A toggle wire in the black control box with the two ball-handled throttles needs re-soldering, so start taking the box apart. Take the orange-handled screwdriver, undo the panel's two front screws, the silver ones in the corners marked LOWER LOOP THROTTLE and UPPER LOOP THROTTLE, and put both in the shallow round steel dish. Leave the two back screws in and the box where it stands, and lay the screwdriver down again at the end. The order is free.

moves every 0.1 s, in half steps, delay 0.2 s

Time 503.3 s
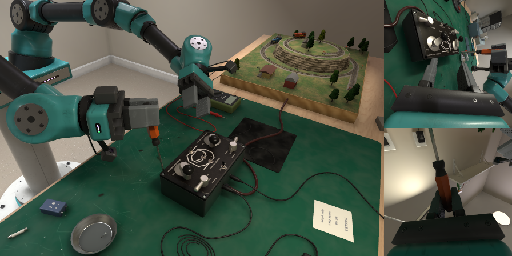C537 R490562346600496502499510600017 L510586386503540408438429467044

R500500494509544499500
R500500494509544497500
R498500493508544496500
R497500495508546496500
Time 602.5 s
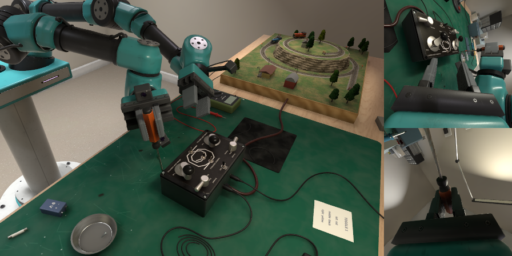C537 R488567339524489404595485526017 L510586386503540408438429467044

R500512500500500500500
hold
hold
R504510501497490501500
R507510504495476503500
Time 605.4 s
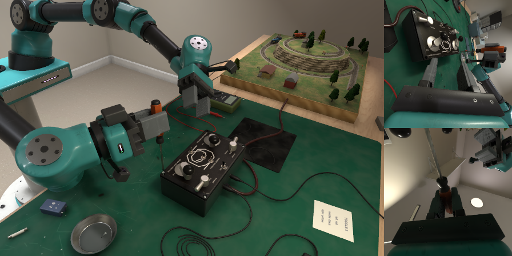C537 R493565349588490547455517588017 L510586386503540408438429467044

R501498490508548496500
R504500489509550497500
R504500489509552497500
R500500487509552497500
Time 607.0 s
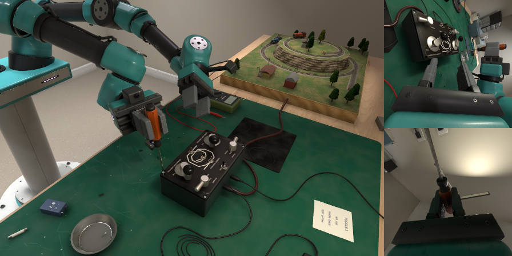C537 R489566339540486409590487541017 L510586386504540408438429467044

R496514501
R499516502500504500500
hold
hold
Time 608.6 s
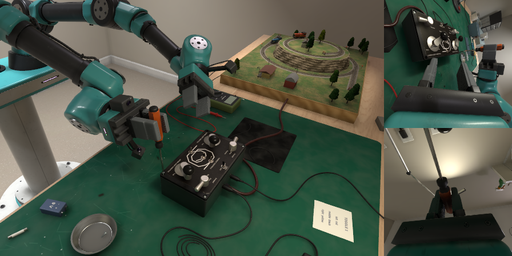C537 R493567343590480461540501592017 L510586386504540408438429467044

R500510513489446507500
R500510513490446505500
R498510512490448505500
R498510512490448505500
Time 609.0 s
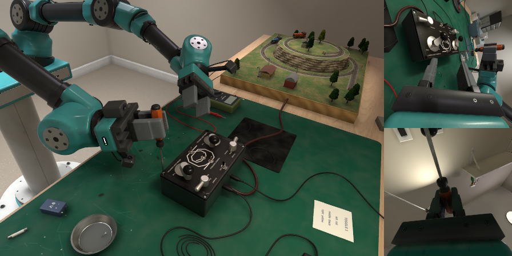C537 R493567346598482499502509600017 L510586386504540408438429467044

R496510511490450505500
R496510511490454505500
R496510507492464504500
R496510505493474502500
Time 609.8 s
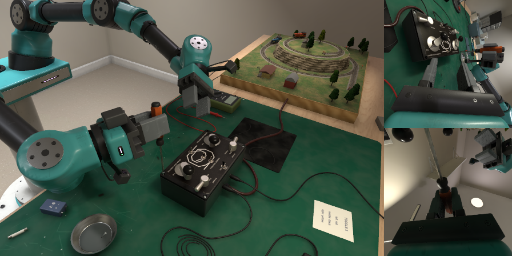C537 R492567349586490551452518586017 L510586386504540408438429467044

R504494493507530498500
R503500490508542496500
R501500490508548496500
R503500490509550499500
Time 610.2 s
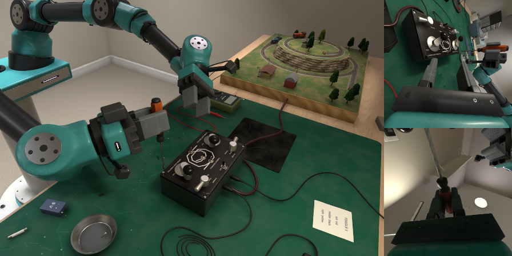C537 R493565348592486536466515593017 L510586386503540408438429467044

R502500488509552497500
R500500487509552497500
R500500487509552497500
R499500489509550497500
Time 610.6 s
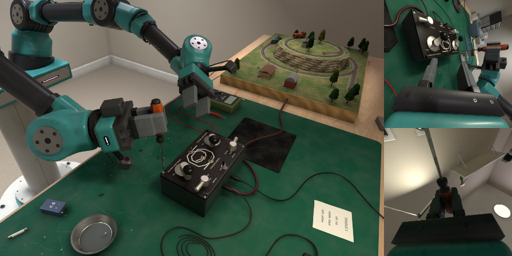C537 R493565345598482498503509600017 L510586386503540408438429467044

R499500489512552495500
R497498489512554495500
R495500490510556495500
R493500489510558495500
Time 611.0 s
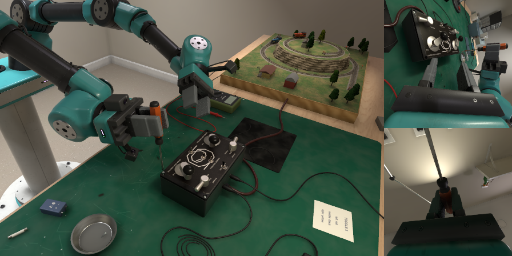C537 R492565342588480456545500589017 L510586386503540408438429467044

R493502489512560495500
R491504489513560493500
R488504492513562493500
R489504495510560495500
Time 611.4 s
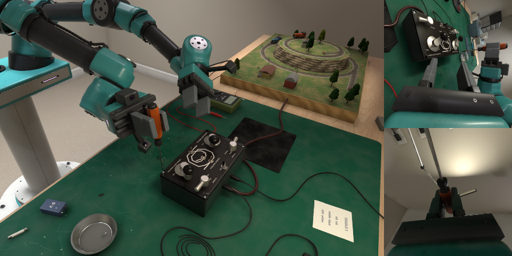C537 R491565340564482425575492566017 L510586386503540408438429467044

R490506497510550495500
R490510497508536496500
R496512499
R500514500
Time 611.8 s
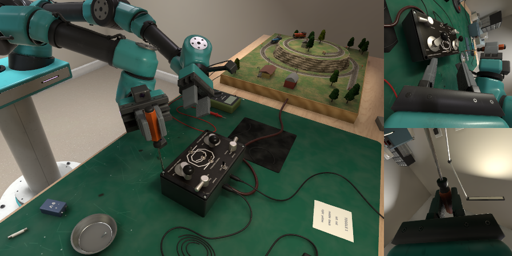C537 R489567339528488405594485530017 L510586386504540408438429467044

R500510500
R500510500500500500500
hold
hold
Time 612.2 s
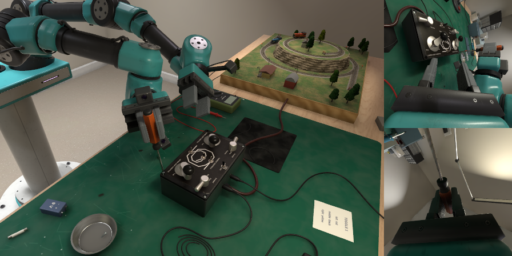C537 R488568339524488404595484526017 L510586386503540408438429467044

R504510501497490501500
R507510504495476503500
R509510505492460504500
R511510505489448507500
R510510507489442507500
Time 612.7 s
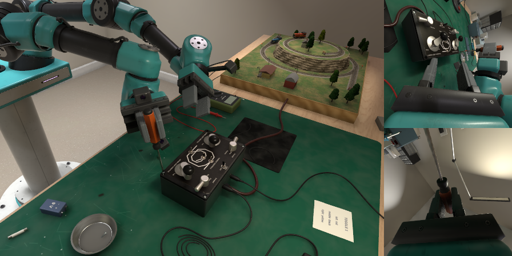C537 R489567340535485408592486537017 L510586386503540408438429467044

R512510508489438507500
R512510510489436509500
R509510511489438509500
R507510511489440509500
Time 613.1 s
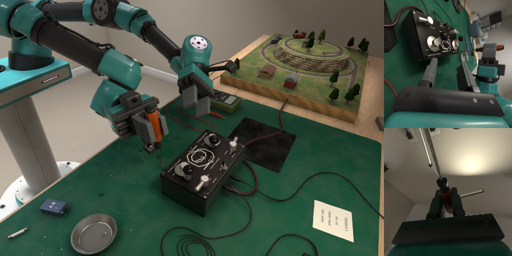C537 R491567341575480437563495577017 L510586386503540408438429467044

R507510513489442509500
R505510512489446507500
R502510513489446507500
R500510513489444507500
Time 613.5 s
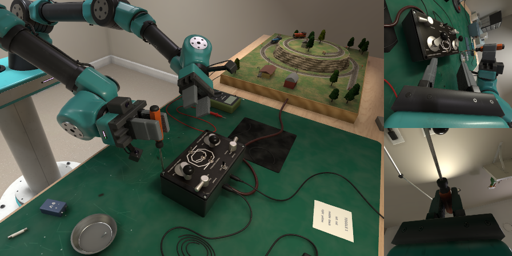C537 R493567344595480475527504596017 L510586386503540408438429467044

R500510513489446507500
R498510512489446507500
R496510513488448505500
R496510511491452503500
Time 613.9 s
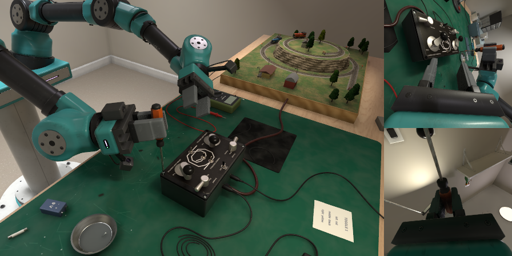C537 R493567346598483510492511599017 L510586386504540408438429467044

R497512510490454505500
R496510507492464504500
R496510505495474503500
R497502503495484503500
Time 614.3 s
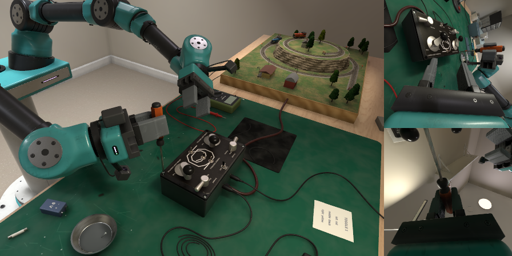C537 R493568348590488543459516590017 L510586386504540408438429467044

R499490504497494501500
R500486500501506498500
R503490497505518497500
R504494493507532498500
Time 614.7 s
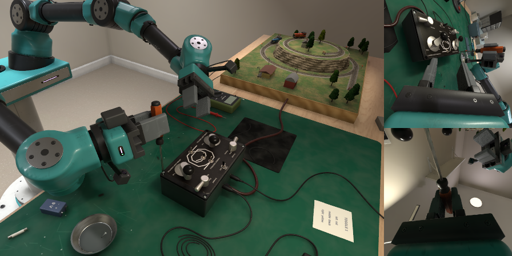C537 R492566349586489549453518586017 L510586386503540408438429467044

R505498491507544498500
R503498490507548498500
R503500490509550497500
R502500488509552497500
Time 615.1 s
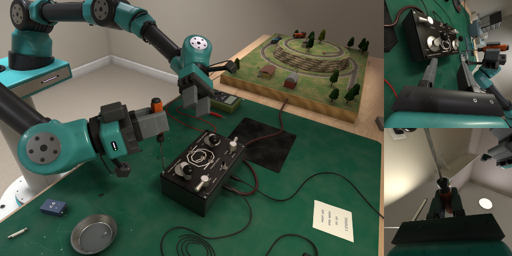C537 R493565347595485526476514596017 L510586386503540408438429467044

R500500487509552497500
R500498487509552497500
R499500489510552495500
R497500489510554495500
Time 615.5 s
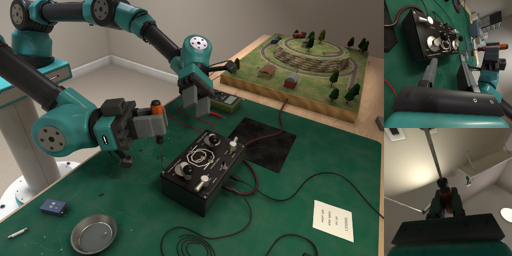C537 R493565344597481483519506598017 L510586386503540408438429467044

R495500488512556495500
R495498490512556495500
R493500489510558495500
R493502489511558493500
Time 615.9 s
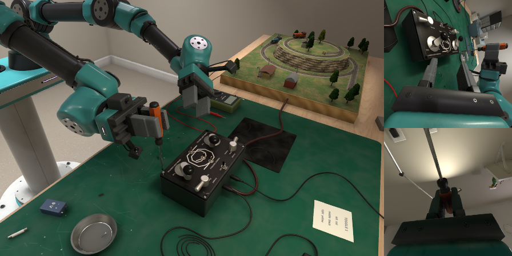C537 R492565342581480444556497583017 L510586386503540408438429467044

R490504491513562493500
R488502490513562493500
R489504495511556493500
R490506497508548494500
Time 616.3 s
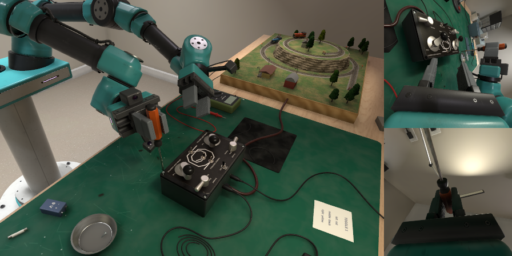C537 R490566340552483416583490554017 L510586386503540408438429467044

R494508498505532497500
R496514501503514499500
R498514499
hold
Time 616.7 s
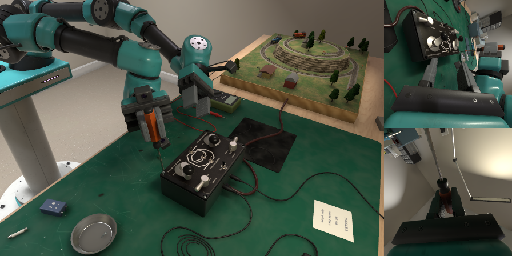C537 R488568339524487404595485526017 L510586386504540408438429467044

hold
R504510501497488501500
R505510504495476503500
R509510505492460504500
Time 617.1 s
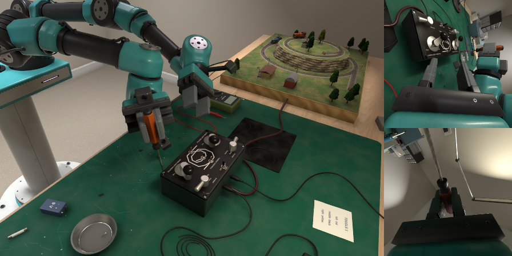C537 R488568339527486405594485529017 L510586386503540408438429467044

R511510505491448508500
R511510505491442508500
R512510508489438509500
R512510510489436509500
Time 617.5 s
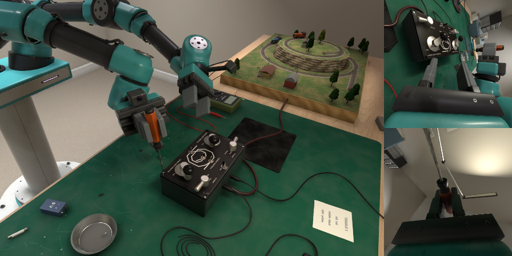C537 R490567340558481421579490560017 L510586386503540408438429467044

R509510511489438509500
R507510511489440509500
R505510512489442507500
R505510512489444507500
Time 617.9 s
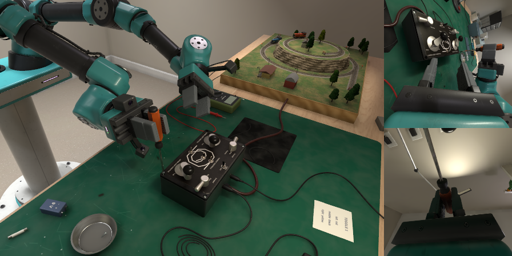C537 R492567342585479451550498587017 L510586386503540408438429467044

R502510513487446507500
R500510513487446507500
R500510513487446507500
R500510513487446507500
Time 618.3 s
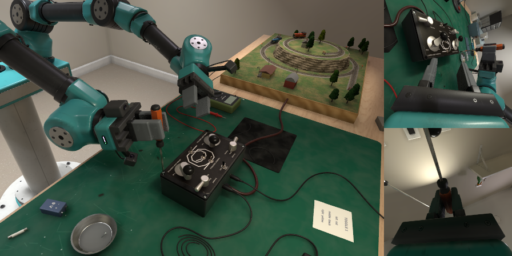C537 R493567345598480489512507599017 L510586386504540408438429467044

R498510512490448505500
R496510511490452505500
R496510511490454505500
R496510507492462504500
